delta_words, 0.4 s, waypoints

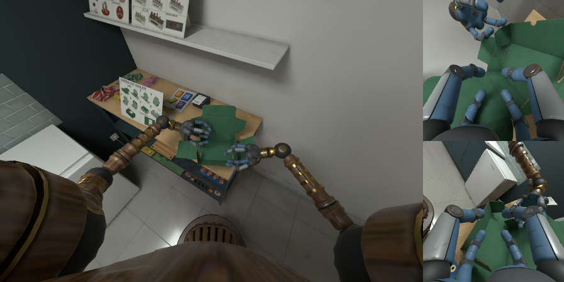R 98 721 387, -93 37 6, 6 0 100, 60, tips 0 -40 179, 39 0 179, 0 40 179, -40 0 179. L -25 724 547, 93 37 -7, -23 40 -89, 60, tips 0 40 179, 39 0 179, 0 -40 179, -40 0 179. Base. Head 5 55. Camera 858, 0 82 57, 100 0 0

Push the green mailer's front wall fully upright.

R left 1 down 2 away 41 tipaway 0t500499500i500500500m500500500r500501500 L down 6 tipnear 1 tipright 1 open 1t500501500i501500500m500500500r486506502 B500500500
